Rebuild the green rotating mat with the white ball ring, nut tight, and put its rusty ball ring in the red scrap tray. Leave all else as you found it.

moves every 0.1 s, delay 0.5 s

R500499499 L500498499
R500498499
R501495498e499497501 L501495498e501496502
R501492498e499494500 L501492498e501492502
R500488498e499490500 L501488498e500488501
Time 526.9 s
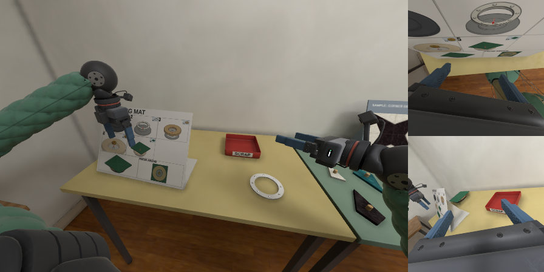C530 R564552338444515582583521552110e648646245 L423566353500600500588500453110e323567301 E529529

R500486498e499488500 L500486498e500485501
R500482499e499485500 L500482499e500482501
R501480499e498482500 L500479499e501480502
R501477499e499479501 L501476499e501477502
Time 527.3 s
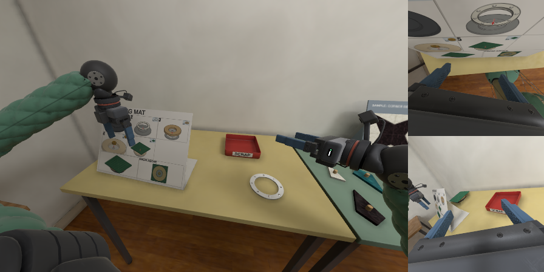C530 R564552338444515582583521552110e648646245 L423566353500600500588500453110e323567301 E529529

R500474498e500477503 L501474498e501477503
R500471498e500475506 L500471498e502476504
R500473499e500477504 L500473499e501476503
R501475499e499478502 L500475499e501476503
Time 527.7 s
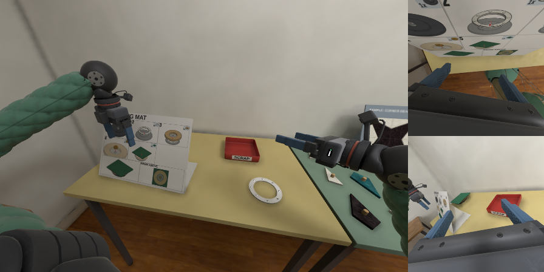C530 R564552338444515582583521553110e648646245 L423566353500600500588500453110e323567301 E529529

R501479498e499480500 L501478498e501478502
R500478498e499480500 L501478498e501478502
R500477498e499479500 L500477498e501477502
R500477499e498479500 L500476499e500476501
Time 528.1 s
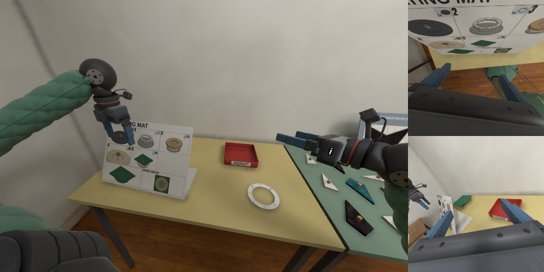C530 R564550338444515582583521553110e649646246 L423564352500600500588500453110e323568302 E529529

R501477499e499479500 L500476499e500476501
R501476498e499479501 L501476498e501476502
R501476498e499479502 L501476498e501477503
R500477498e499479502 L501476498e501477502
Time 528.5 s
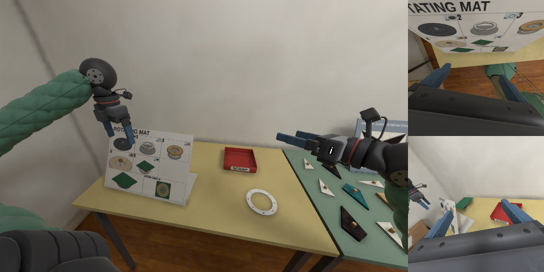C530 R564550338444515582583521552110e649646246 L423564352500600500588500453110e323568302 E529529

R500478499e499480501 L500478499e501478502
R500479498e498481500 L500479499e500478501
R501477498e499480501 L500477498e501478502
R501477498e499480501 L501477498e501478502
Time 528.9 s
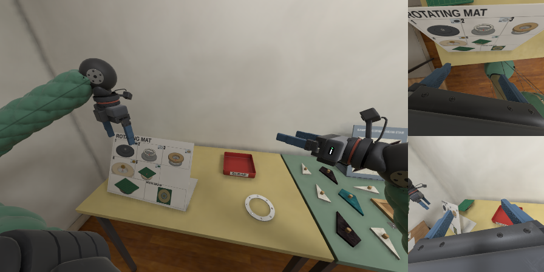C530 R564550338444515582583521553110e649646246 L423564352500600500588500453110e323568302 E529529

R501479499e499480500 L501478498e501478502
R500478499e499480501 L500477498e501478502
R500477498e499480501 L500477498e501477502
R500476498e499479502 L501476499e501476502
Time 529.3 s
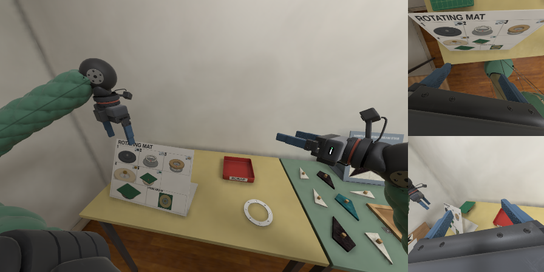C530 R564550338444515582583521552110e649646246 L423564352500600500588500453110e323568301 E529529

R501478498e499480501 L501477498e501477502
R501479498e498481501 L500478498e501478502
R501478498e499480501 L500477498e501478502
R500477498e499480501 L501478498e501478502
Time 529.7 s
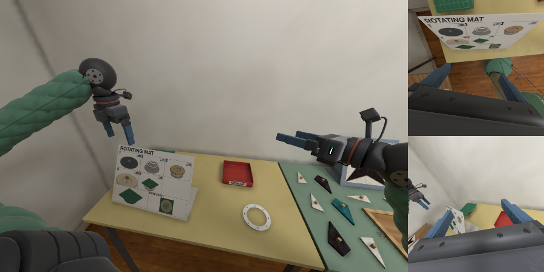C530 R564550338444515582583521552110e649646246 L423564352500600500588500453110e323568301 E529529

R500478498e498480501 L501478498e501478502
R500478498e498480501 L500477499e501477502
R501477498e499479501 L500477499e501477502
R501477498e499479502 L501477498e501478503
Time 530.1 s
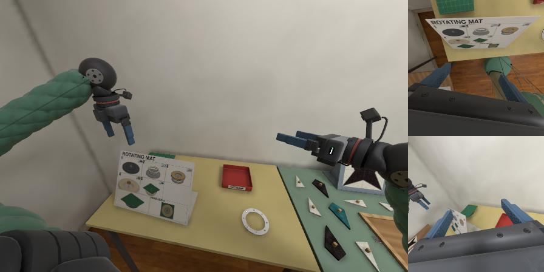C530 R564550338444515582583521553110e649645246 L423564352500600500588500453110e323566301 E529529

R501477499e499479502 L501477498e501477503
R500477499e499479502 L501477498e501477502
R500478498e498480501 L500477498e501477502
R500477497e498480501 L500477498e501477502
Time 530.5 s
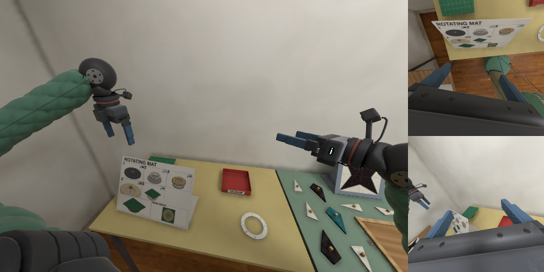C530 R564550338444515582583521552110e649645245 L423565352500600500588500453110e323567301 E529529

R501476498e499479501 L500476498e501476502
R501477498e499479501 L501477498e501477502
R501478498e499480501 L501477498e501477502
R501480498e498482500 L501479498e501478502
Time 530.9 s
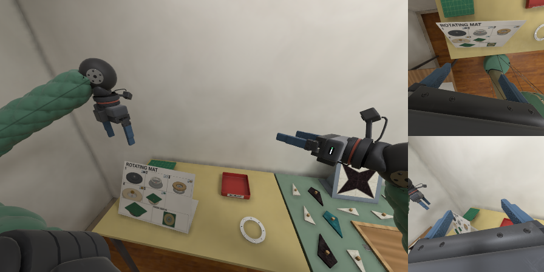C530 R564550338444515582583521552110e649646245 L423564352500600500588500453110e323568301 E529529

R501482498e497483498 L500482498e500479500
R500486498e497486497 L500486498e500482500
R500490498e498491499 L501489498e500487501
R500493498e499495502 L501492498e501492503
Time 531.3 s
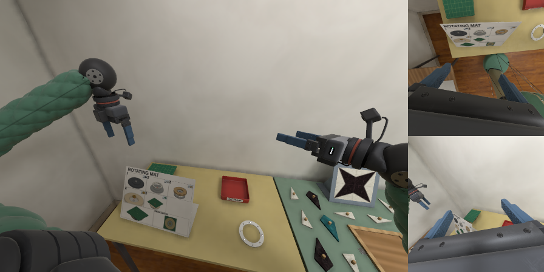C530 R564550338444515582583521553110e649646245 L423565352500600500588500453110e323568301 E529529

hold
R501497499
hold
hold
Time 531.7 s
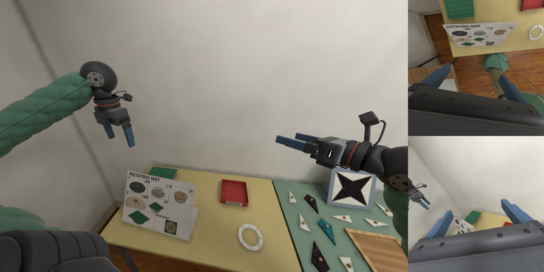C529 R564552338444515582583521552110e648647244 L423566352500600500588500453110e323568300 E529529

hold
B500501503
B500505511
B500510524
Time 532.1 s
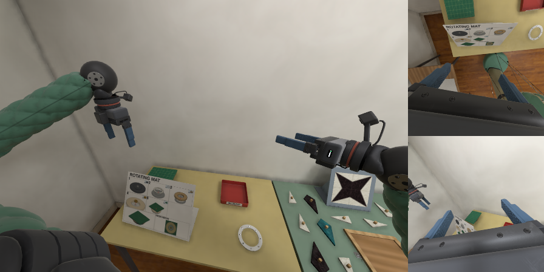C530 R564552338444515582583521552110e649646244 L423566352500600500588500453110e323567300 E529529

B500515538
B500521550
B499525560
B499527566
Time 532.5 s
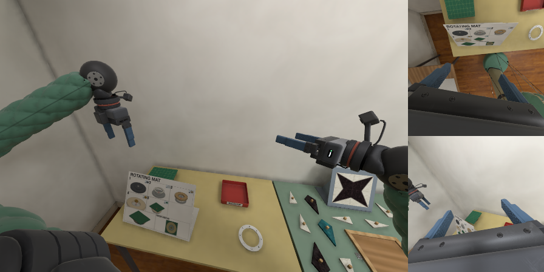C529 R564552338444515582583521552110e648646243 L423566352500600500588500453110e323567301 E529529

B499530572
B499531576
B499530574
B499529570
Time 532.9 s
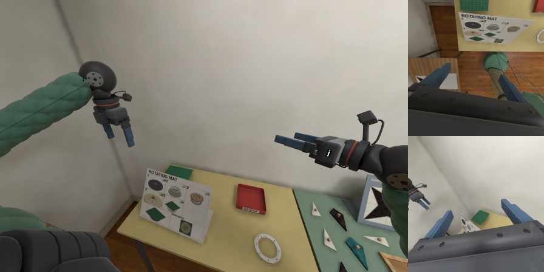C530 R563552338444515582582521553110e647646244 L422566352500600500588500453110e322567299 E529529

B499526563
B499523555
B499519544
B500513532
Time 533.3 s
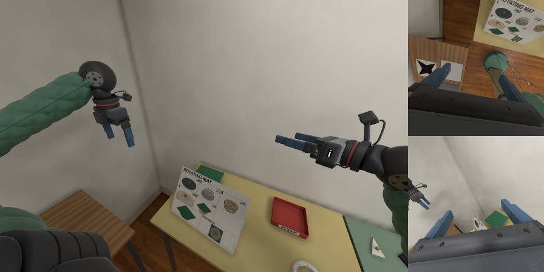C530 R564552337444515582583521553110e651646238 L423566352500600500588500453110e327567303 E529529

B500507518
hold
hold
hold
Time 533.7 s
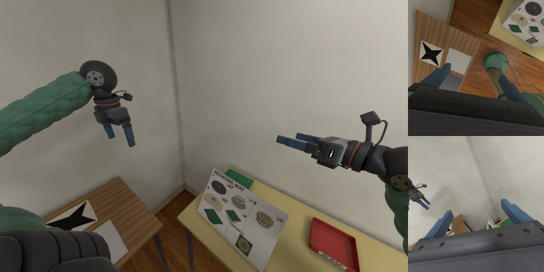C530 R565552337444515582583521553110e651646240 L424566352500600500588500453110e326567302 E529529

hold
hold
hold
hold
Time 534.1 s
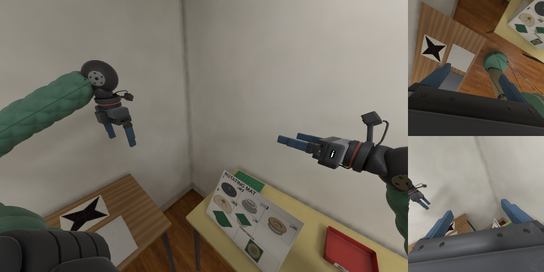C530 R565552337444515582583521552110e649646243 L424566352500600500588500453110e324566301 E529529

hold
hold
L501498498 E492504
E468514
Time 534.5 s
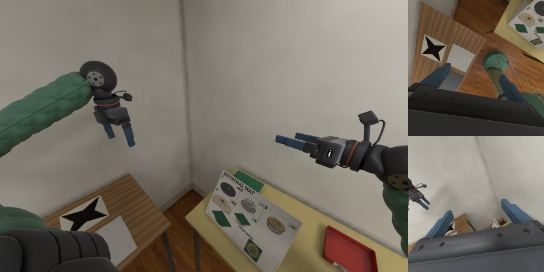C530 R564552338444515582583521552110e648646244 L423566352500600500588500453110e323567300 E529529

E435529
E403543
E382552
E378554
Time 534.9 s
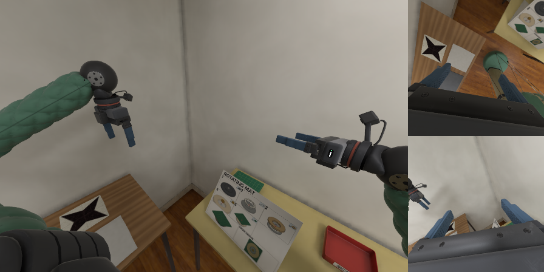C530 R564552338444515582582521553110e649646244 L423566352500600500588500453110e323567300 E529529

E394548
E425534
hold
hold
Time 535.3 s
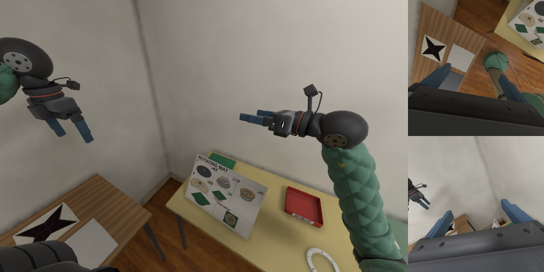C537 R529548352424515563565521573110e637642285 L389563326500600500598500479110e308564248 E513536

hold
hold
hold
hold
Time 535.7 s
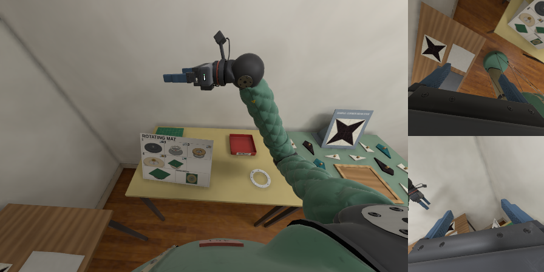C548 R473543354404515525528521594110e598637339 L357558272500600500598500522110e315559168 E488547

hold
R492518510499499494460 L500492502507498498500e501510498
R483536521498499487460 L498486505515496495500e505521494
R479544525498499484460 L496483507518496494500e506526492
R481544525498499484460 L495483507518496494500
R482545526497498484480 L496483507518495494500
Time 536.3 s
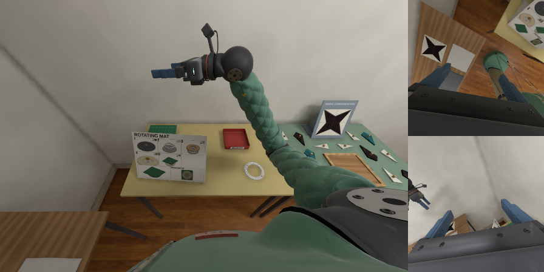C549 R468543353404515522524521595110e594637342 L355557267500600500597500526110e318558161 E486548

R483543525498499484500 L497483506517495495500
R482543525498499484500 L497482506518496495500
R482543525498499485500 L496482506518496494500
R482543525498499484500 L496482506518496494500
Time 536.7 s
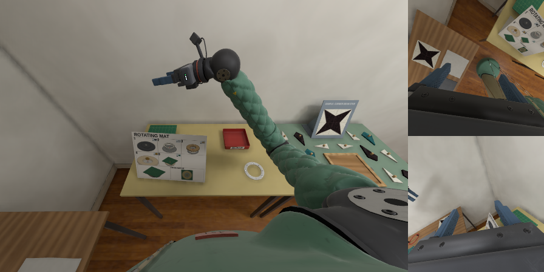C549 R462555361407529520526519595072e594635344 L353553269505598517595490529110e319566158 E486548

R482543525497499484500 L496481506518495494500
R482542525497499484500e475491513 L495481506518495494500
R483542525498499484500e474492512 L496481506517496494500e509517491
R483542525498498484500 L496481505518496495500e510517493
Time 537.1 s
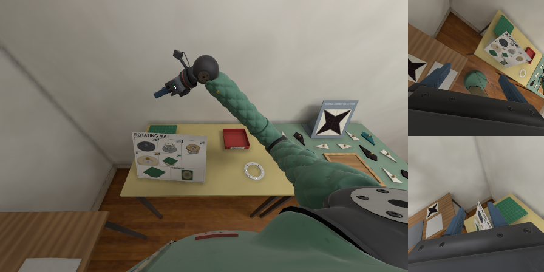C549 R453575372416551516528516595052e592631348 L351546273511590542592474531110e324575153 E486548

R483540524498498485500 L496481505518496495500e510519494
R483542525498499485500 L496480505518495494500
R483541525498499484500 L495479504518495494500
R483541525498499484500 L495479504518496495500
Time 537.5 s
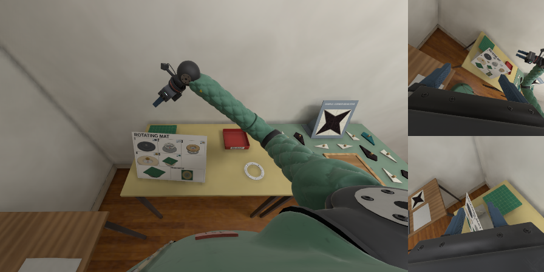C549 R444595383430570513529513595052e585627353 L348539276515575565587459528110e328584149 E486548

R483540525498499485500 L494480504518496495500
R483540525499499485500 L495480504518496494500
R483541525499499484500 L495479503518495494500
R483540525498499484500e450487505 L495480503518495494500e509517500
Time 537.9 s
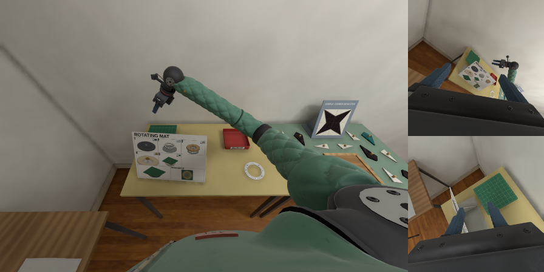C549 R436613394448585508529509595052e574622358 L346531278515554583581445521110e333592146 E486548

R483539525498499485500e446487502 L495481502518496494500e509517500
R484538524498499485500e443485500 L496483503518496495500
R485534523499499486500 L498488505517496495460
R491520513500499492500 L501501511511498495460
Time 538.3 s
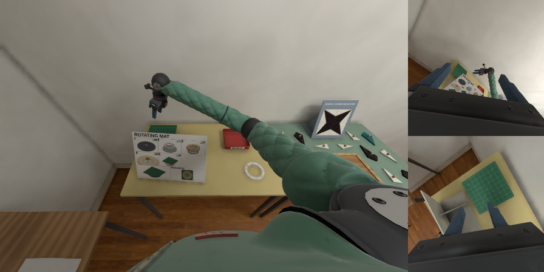C549 R428632405469595504529505596052e560616362 L343523281513530595575435510110e337602146 E486548

R498506505501500497500 L505514518505501494460
L511527524499504495460
R502499499 L514538526496505497467
L514545528494506497500e500497497
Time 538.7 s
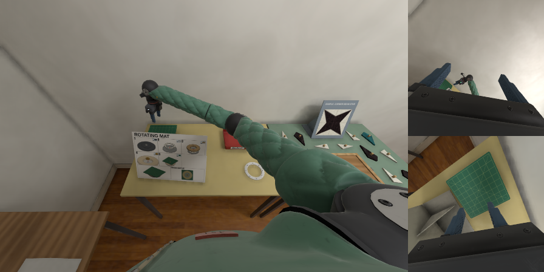C549 R420650417492600500528502596052e539610363 L340516282508503600569428497110e341610147 E486548

L513546528493506497500e497493498
R500498499 L513545528493506497500e494491501
L513545528493506497500e491489504
L514544528493506497500
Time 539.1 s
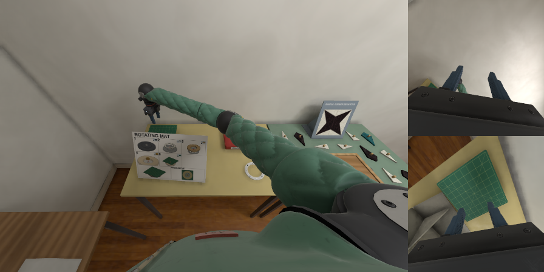C549 R418656420500600500527500596052e532608363 L341521290508493599563423490048e344614147 E486548

L515544528493506497500
L515543527494505497500
L514543527493505497500e483484513
L514545528493506497500e480480516
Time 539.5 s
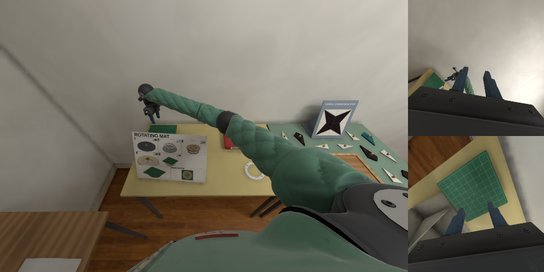C549 R418656420500600500528500596052e531608363 L346542303517502599558419491036e344614146 E486548

L514545528493506497500
L513544527493506497500
L514543527493506497500
L514543527493506497500e478483530
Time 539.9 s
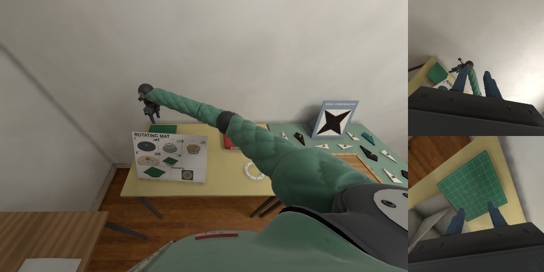C549 R418656420500600500528500596052e532608363 L352562316526510596554416494036e340610149 E486548

L514543527494505497500e479484533
L514542526494505497500
L514541525494505497500e483491538
L512538523494505497500e487497538
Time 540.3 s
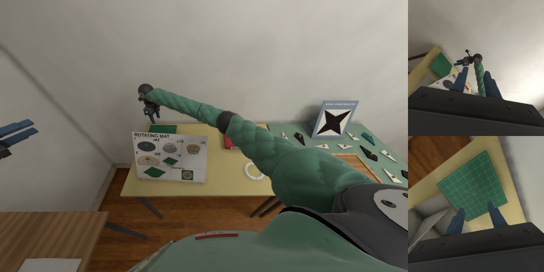C549 R418656420500600500528500596052e532608363 L357582328535518592549413498036e333604155 E486548

L511535521494505498500
L511535521494505498500e505535536
L512538524494505497500
L514543527494506497500
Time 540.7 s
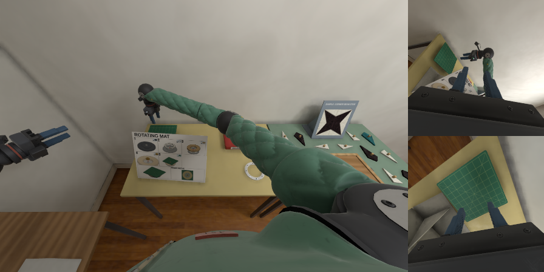C549 R418656420500600500528500596052e532608362 L362602341543524587544410502036e325598167 E486548

L514543528494506497500
L515544527493506497500
L514542526493505497500
L513542526494505497500
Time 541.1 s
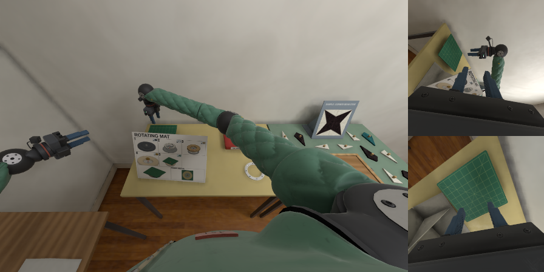C549 R418656420500600500528500596052e532608362 L367621352552530580540409508036e324607184 E486548

L513543527494505497500
L511535522495505498500
L506516510
L502503501499500500500
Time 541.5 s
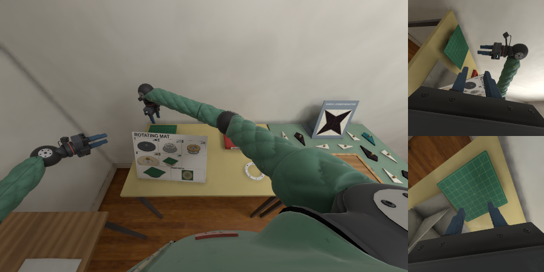C549 R418656419500600500528500596052e532608362 L373640364561534572537408513036e331623200 E486548

hold
hold
hold
hold
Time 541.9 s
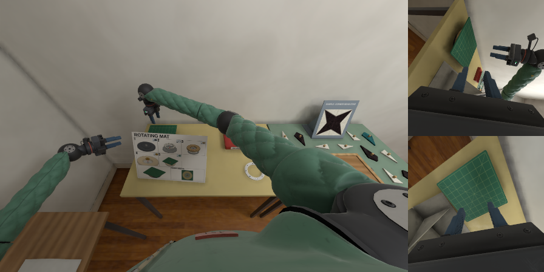C549 R418656419500600500528500596052e532608362 L377657375567536564534407517036e337634212 E486548

R501498499 L501497499
hold
hold
hold
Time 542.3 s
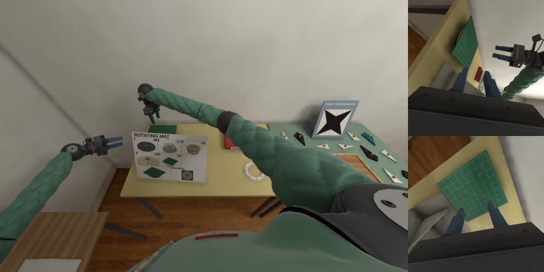C549 R418656419500600501528499596052e532608362 L377657375567537565533407518036e337633212 E486548

L506517511497502499500
L511536523495505498500e519520541
L515545528494506497500
L514542524494504498500
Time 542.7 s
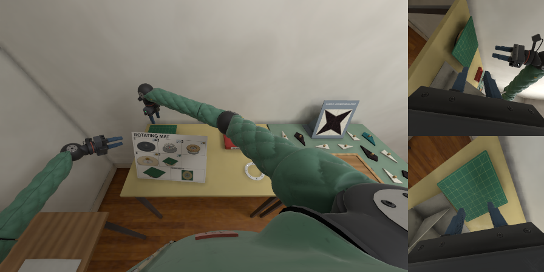C549 R418656419500600500528500596052e532608362 L377657375567537565534407518036e337633212 E486548

L515539518497502499500
L514534512499501500500
L511521505
L505506501
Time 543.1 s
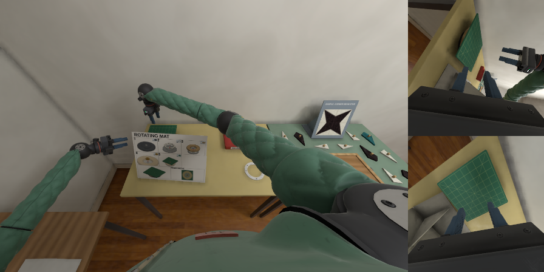C549 R418656419500600500528500596052e532608362 L380670383572538558532408521036e342639224 E486548

R501498499 L501500500
hold
hold
hold
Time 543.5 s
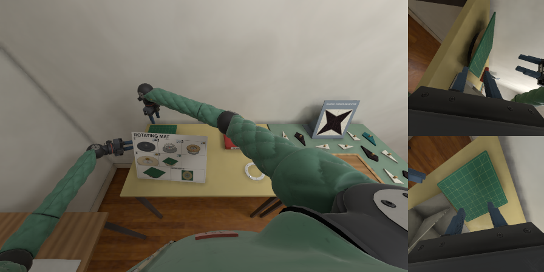C549 R418656418500600500527500596052e532608361 L386685388574539555531408523036e350646232 E486548

hold
hold
hold
hold
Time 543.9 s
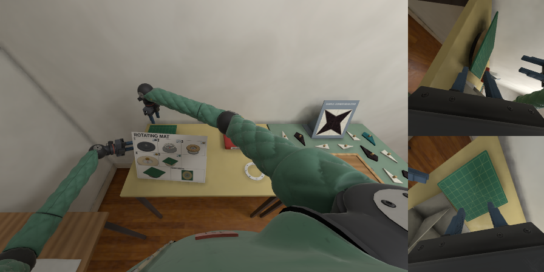C549 R417656419500600500528500596052e532608362 L386685389574539555531408524036e350646232 E486548

R502498498 L501498498
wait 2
R501498499
hold
R501498499500503500500 L503499500
R501498499500521500500 L511506504
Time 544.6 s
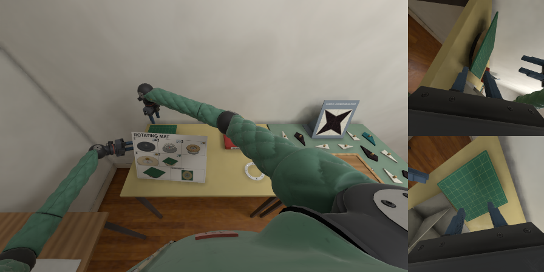C549 R418656419500600500528500596052e532608362 L386685389574539555531408524036e350646232 E486548

R501498499500538500500 L520512507
R502498499500530500500 L522512510
R502498500500513500500 L520509511
L518507511e513505521
R501498498500501500500 L516506510501500500488e512505520
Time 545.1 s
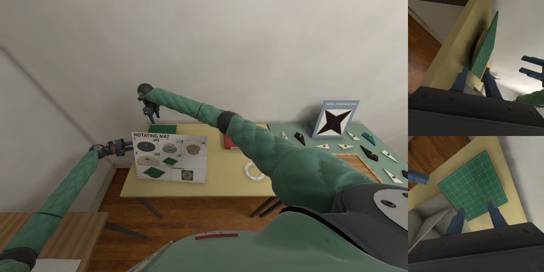C549 R418656419500600500533500594052e532608362 L386686389573539555531408524036e350646232 E486548

R501498498 L509501506501500499500
L504496501502500496482
L501489499505500492500
L502486498507500489495
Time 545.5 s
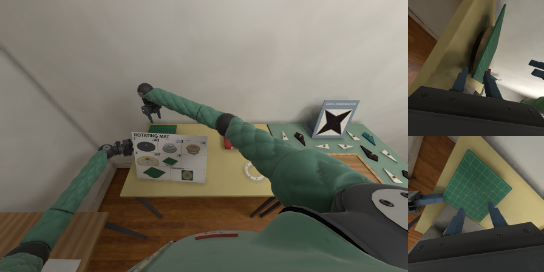C549 R418656419500600500563500577052e531610360 L395691393574539555531408524036e355650236 E486548

L501485499508500488500
L500487499508500488500
L500490499507499491500
L501494499504499495500
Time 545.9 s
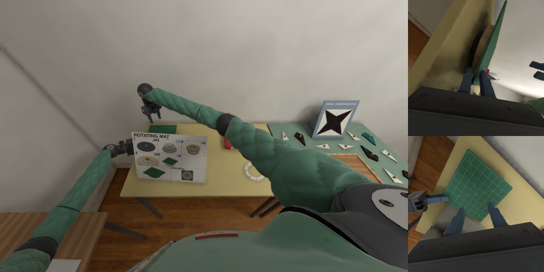C549 R418656418500600500564500577052e530610360 L398691396575534556527406521018e358651239 E486548

L501497499502500497500
hold
L501498499500500500500
L500498499500500501487
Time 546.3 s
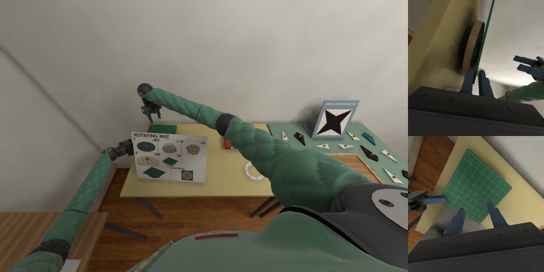C549 R418656418500600500564500577052e530610360 L398686396580514559510401510013e366658238 E486548

hold
L501498499
hold
hold
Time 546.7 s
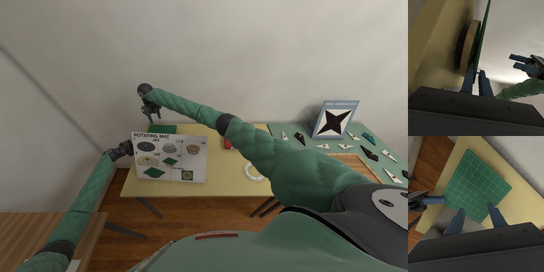C549 R417656418500600500564500577052e530610360 L398686396580510559507400507013e369660238 E486548

hold
hold
hold
L501481499502500497500
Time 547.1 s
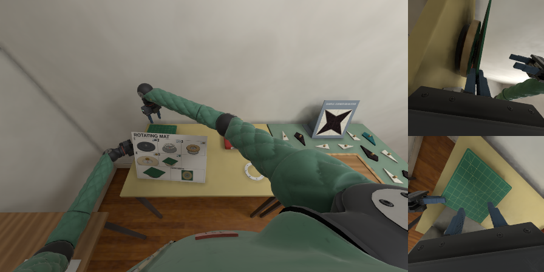C549 R417656418500600500564500577052e530610360 L398686396580510559507401507005e369660238 E486548

L498465499505500495500
L484465499506498495500e500499504
L469476499505495495500e499498504
L456489499503493497500e498497504
L452499498502493498500e497496505
L450504498501493499500
L450504498501492500500
